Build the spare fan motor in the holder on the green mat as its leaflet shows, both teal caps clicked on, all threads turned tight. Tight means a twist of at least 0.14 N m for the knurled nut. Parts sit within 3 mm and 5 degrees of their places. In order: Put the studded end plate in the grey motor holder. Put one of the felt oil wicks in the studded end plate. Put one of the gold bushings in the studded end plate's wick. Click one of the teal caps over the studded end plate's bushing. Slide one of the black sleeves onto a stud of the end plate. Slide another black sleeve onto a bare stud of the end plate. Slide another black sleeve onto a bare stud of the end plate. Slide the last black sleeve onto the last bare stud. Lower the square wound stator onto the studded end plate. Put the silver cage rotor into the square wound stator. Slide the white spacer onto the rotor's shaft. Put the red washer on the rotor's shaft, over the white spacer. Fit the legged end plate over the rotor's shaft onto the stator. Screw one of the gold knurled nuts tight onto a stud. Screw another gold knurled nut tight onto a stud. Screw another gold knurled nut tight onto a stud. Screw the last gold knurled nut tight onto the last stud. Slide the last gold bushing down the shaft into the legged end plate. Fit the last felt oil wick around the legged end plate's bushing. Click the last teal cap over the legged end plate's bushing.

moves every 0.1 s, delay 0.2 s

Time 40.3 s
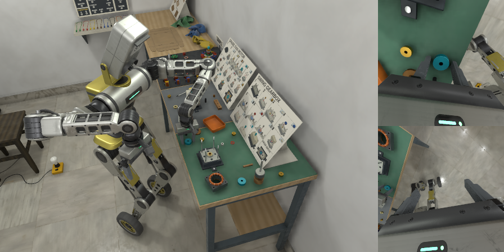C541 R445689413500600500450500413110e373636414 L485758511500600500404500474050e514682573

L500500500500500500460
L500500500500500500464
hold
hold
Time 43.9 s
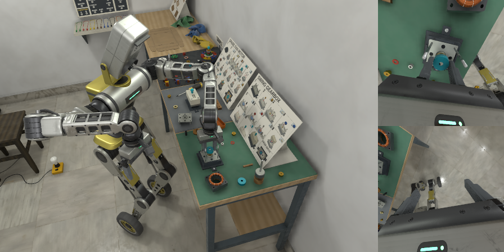C541 R445689413500600500450500413110e373636414 L512743479500600500404500474036e512676550

L500506500
L500505500
hold
L500501500
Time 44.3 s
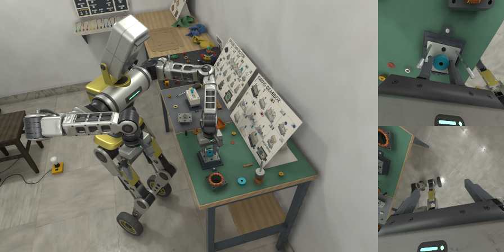C541 R445689413500600500450500413110e373636414 L512748479500600500404500474036e512679550

hold
hold
L500502500
L500504500
L500504500
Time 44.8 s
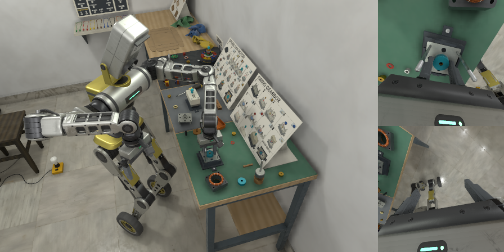C541 R445689413500600500450500413110e373636414 L512749479500600500404500474036e512679550

L500506500
L500508500
L500509500
L500509500
hold
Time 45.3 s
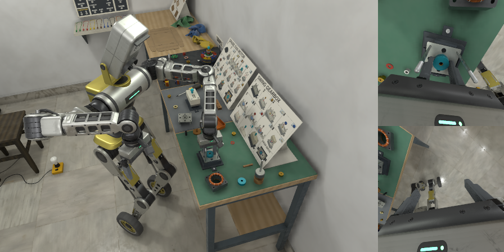C541 R445688414500600500450500413110e373635414 L512749479500600500404500474036e512679550

hold
L500506500
L500503500
L500500500
L500497500
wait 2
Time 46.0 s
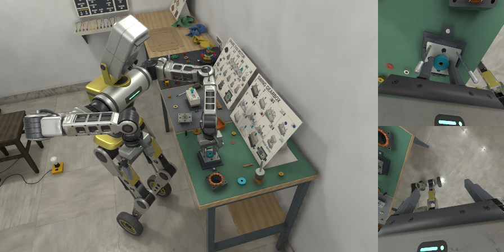C541 R445689413500600500450500413110e373636414 L512749479500600500404500474036e512679550

hold
L500501500
L500502500
hold
hold
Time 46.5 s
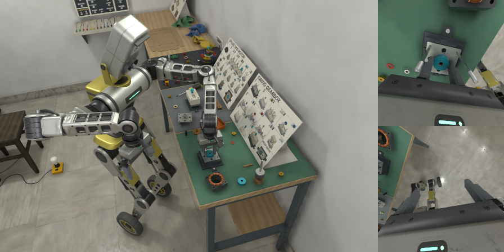C541 R445689413500600500450500413110e373636414 L512749479500600500404500474036e512679550

L500500500500500500510
L500500500500500500508
hold
hold
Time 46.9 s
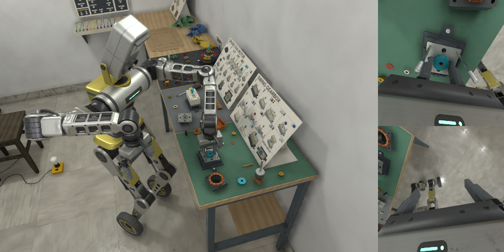C541 R445689413500600500450500413110e373636414 L512749479500600500404500474044e512679550

hold
hold
L500491500
L500479500
L500464500
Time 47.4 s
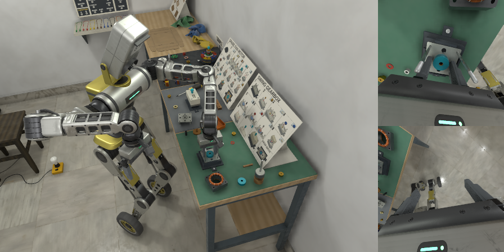C541 R445689413500600500450500413110e373636414 L512749480500600500404500474044e512679550

L500454500
L499448502
L496450506e498472507
L486471521
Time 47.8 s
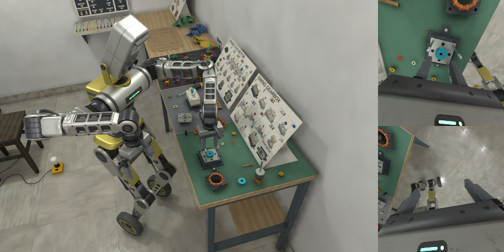C541 R445689413500600500450500413110e373636414 L512732480500600500404500474044e512672551

L477495536
L473511544
L472518545
L471522545
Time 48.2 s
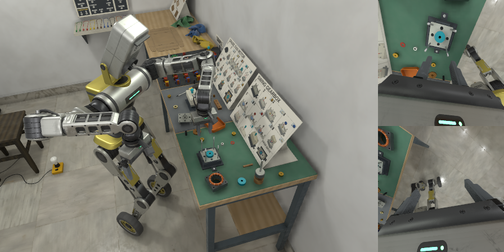C541 R445689413500600500450500413110e373636414 L505722491500600500404500474044e512665560

L471522545
L472522545
L473521543e497508532
L476519537e496505526
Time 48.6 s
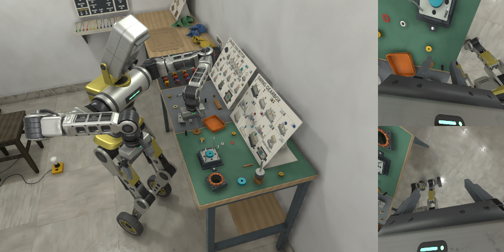C541 R445689413500600500450500413110e373636414 L492731510501600500404501474044e513668577

L481517530e496508520
L489514517
L497511505
L500506500
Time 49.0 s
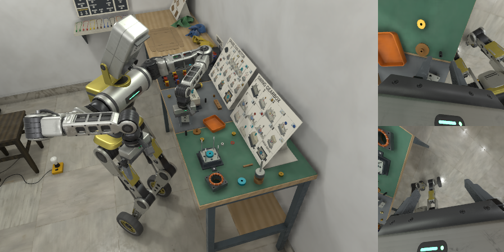C541 R445689413500600500450500413110e373636414 L482739525500600500404500474044e512671589

L500502500
hold
hold
L500500500500500500480
hold
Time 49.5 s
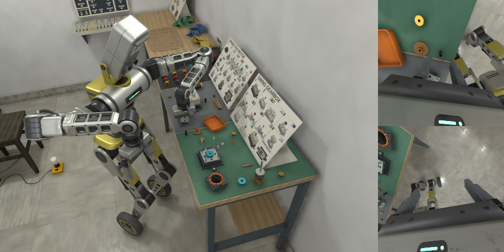C541 R445689413500600500450500413110e373636414 L482741525500600500404500474044e512673590

hold
hold
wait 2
L501507500
L501515500
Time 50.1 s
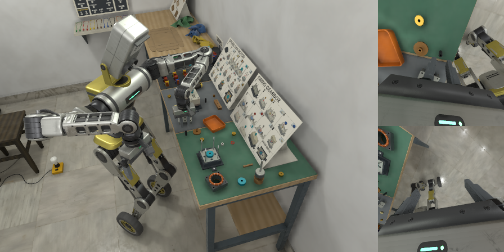C541 R445689413500600500450500413110e373636414 L482741525500600500404500474024e512673590

L501520500
L501521500
L500518500
L500515500
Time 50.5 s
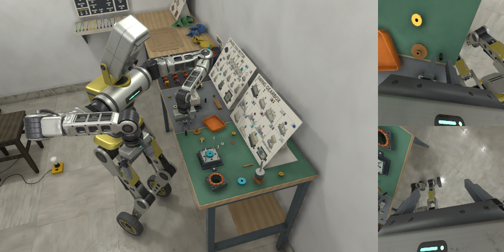C541 R445689413500600500450500413110e373636414 L482748525500600500404500474024e512676589

L500511500
L500508500
hold
hold
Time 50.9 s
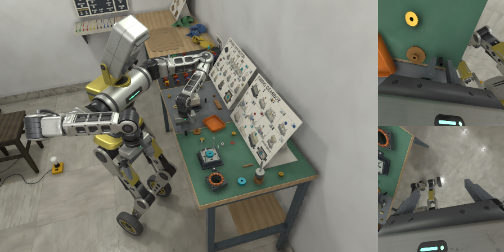C541 R445689413500600500450500413110e373636414 L482754525500600500404500474024e512680588

hold
L500500500500500500476
hold
hold
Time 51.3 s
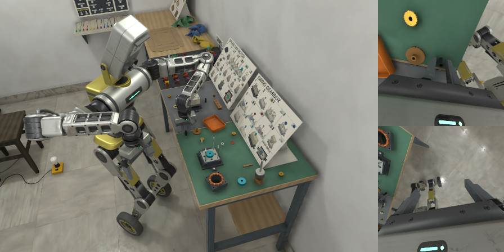C541 R445689413500600500450500413110e373636414 L482755525500600500404500474022e512681588

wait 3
L503494494
L507487486
L511478477e503485483
L515471469e503480477
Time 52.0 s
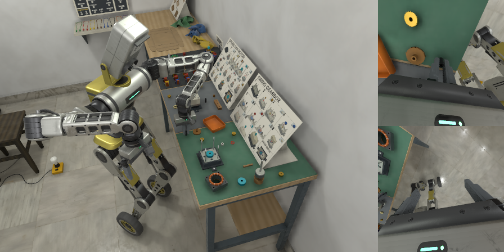C541 R445689413500600500450500413110e373636414 L482754524500600500404500474010e512680587

L517467465
L517466464
L518465463
L518465463
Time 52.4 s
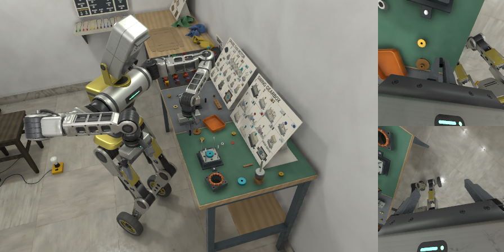C541 R445689413500600500450500413110e373636414 L489742512500600500404500474010e514673578

L518465463
L518466464
L515471468
L512479474
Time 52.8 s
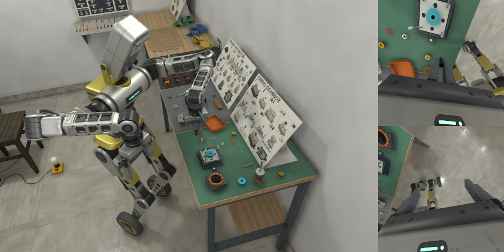C541 R445689413500600500450500413110e373636414 L497726496500600501404500474010e513666566

L507493485
L503504495
L501506500
hold
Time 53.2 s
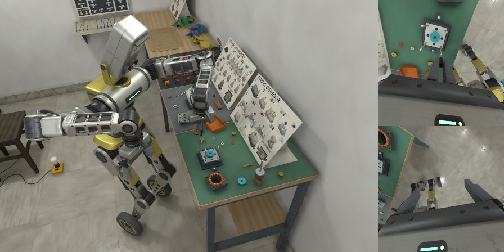C541 R445689413500600500450500413110e373636414 L503717485500600501404500474010e511663556

hold
hold
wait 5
L500506500
L499512500
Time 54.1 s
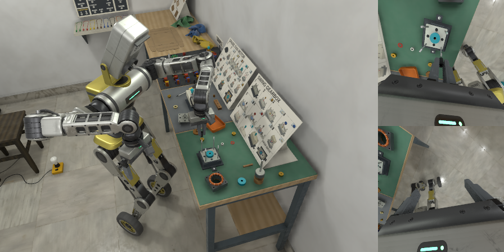C541 R445689413500600500450500413110e373636414 L503719485500600500404500474010e512664556

L499512500
L500509500
L500508500
L500508500
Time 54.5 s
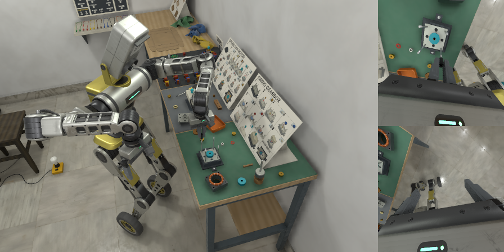C541 R445689413500600500450500413110e373636414 L503722485500600500404500474010e512665556

L500514500
L500522500
L500528500
L500530500
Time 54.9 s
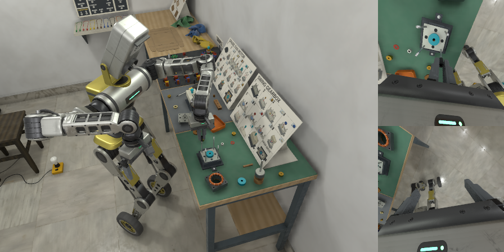C541 R445689413500600500450500413110e373636414 L503727485500600500404500474010e512668556

L500529500
L500527500e500509497
L500520499499500500500e500506498
L500512500
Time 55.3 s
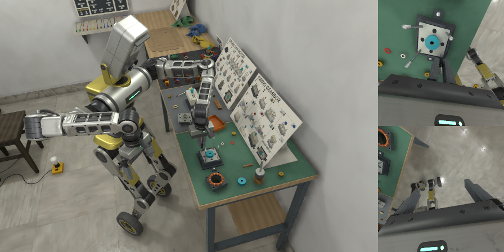C541 R445689413500600500450500413110e373636414 L503740485500600500404500474010e513674555

L500506500
L500502500
hold
hold
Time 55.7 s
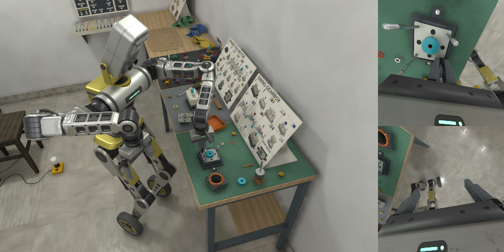C541 R445689413500600500450500413110e373635414 L503746485500600500404500474010e513676555

L500500500500500500510
L500500500500500500508
hold
hold
hold
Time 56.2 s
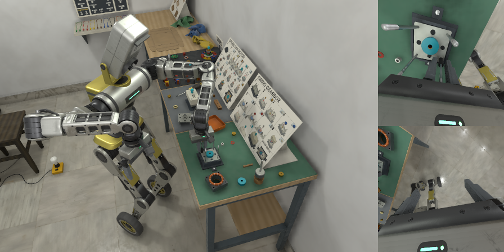C541 R445689413500600500450500413110e373635414 L503746485500600500404500474019e513676555

hold
L500490500
L500477500
L500462500
L501453502
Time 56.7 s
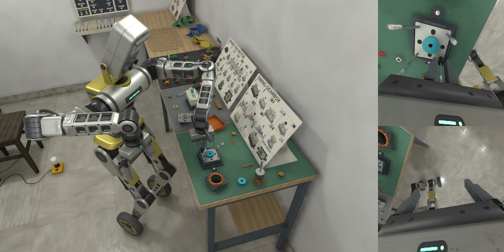C541 R445689413500600500450500413110e373635414 L503743485500600500404500474018e513676555

L507452510501505499500
L513458521501511498500
L522476535501518497500
L529494545502524497500
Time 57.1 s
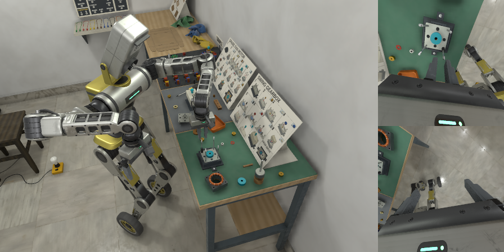C541 R445689413500600500450500413110e373635414 L505723488501600500402501479018e513667558

L532503549503526497500
L532504550503526496500
L531504550503527496500e493503547
L531503550504527496500
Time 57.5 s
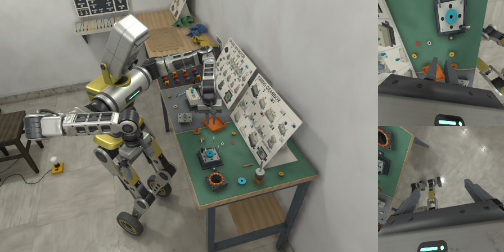C541 R445689413500600500450500413110e373635414 L517720508506600501401506514018e513666576

L532503549505526496500
L532503549505526497500
L531504550505526497500
L531503550506526496500
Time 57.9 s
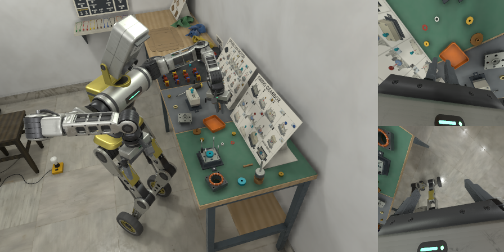C541 R445689413500600500450500413110e373636414 L530722530513599503415510553018e508668597

L532503549506526496500
L532503549506526497500
L531504549507526497500
L529508545507524497500e485504519
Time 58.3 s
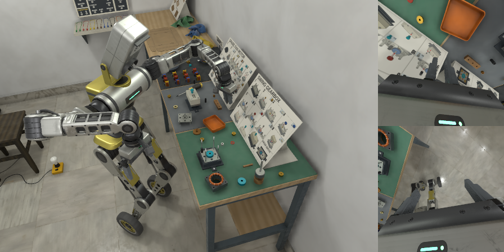C541 R445689413500600500450500413110e373636414 L544723553520598504443508582018e501672612

L521518533505518498500
L513527520504511499500
L506532509502505499500
L502531502
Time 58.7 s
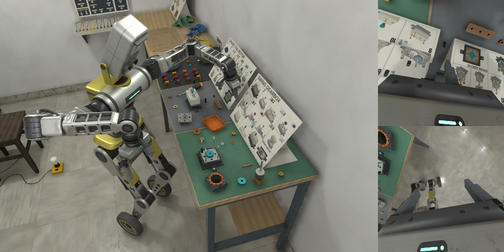C541 R445689413500600500450500413110e373635414 L554729570524597506471501596018e494675621

L500523500
L500513499
L499506499
hold
